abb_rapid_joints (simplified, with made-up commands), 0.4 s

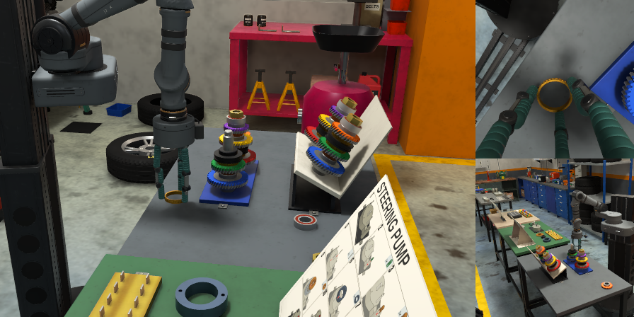R joints 95 -76 51 133 -3 -5 13, 297 -243 8, 0 0 -100, 45 89 1, 56. Torso joints 826. Base. Camera 216 -1430 583, 18 91 -38, 98 -19 2
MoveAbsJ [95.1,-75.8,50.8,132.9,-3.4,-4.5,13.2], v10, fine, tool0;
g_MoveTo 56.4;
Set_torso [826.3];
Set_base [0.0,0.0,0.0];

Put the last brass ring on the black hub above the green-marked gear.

MoveAbsJ [69.9,-48.6,35.5,145.6,-11.4,-1.6,17.7], v300, fine, tool0;
g_MoveTo 50.5;
Set_torso [822.5];
Set_base [0.0,-0.1,0.0];
